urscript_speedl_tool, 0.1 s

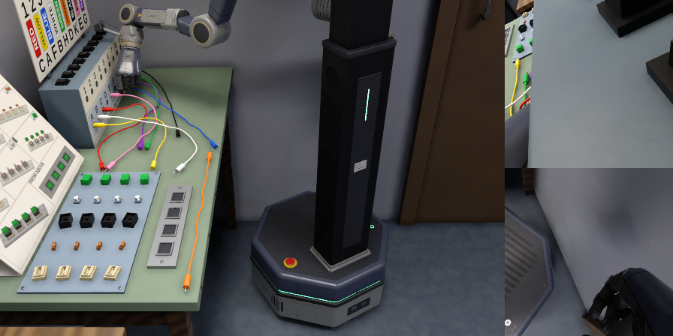R 387 837 1532, 24 86 -44, -41 50 76, 9, tips 18 30 107, 18 65 108, 6 43 74, -10 40 66, -21 39 60. L -445 704 1426, -21 98 6, -7 -7 100, 0, tips 16 -35 105, 19 -56 108, 6 -45 63, -10 -43 56, -22 -42 51. Base. Camera 1531, -2 58 81, 100 4 0

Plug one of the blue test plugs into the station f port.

speedl(in_tool([0.000, 0.000, 0.000, 0.00, 0.00, 0.00]), a=5) # right
rq_move(230) # right
set_thumb([0.000, 0.000, 0.000]) # right
set_index([0.000, 0.000, 0.000]) # right
set_middle([0.000, 0.000, 0.000]) # right
set_ring([0.000, 0.000, 0.000]) # right
set_little([0.000, 0.000, 0.000]) # right
speedl(in_tool([0.015, 0.001, 0.004, -0.01, 0.01, -0.11]), a=5) # left
rq_move(255) # left
set_thumb([0.000, 0.000, 0.000]) # left
set_index([0.000, 0.000, 0.000]) # left
set_middle([0.000, 0.000, 0.000]) # left
set_ring([0.000, 0.000, 0.000]) # left
set_little([0.000, 0.000, 0.000]) # left
set_base([0.000, 0.000, 0.00])
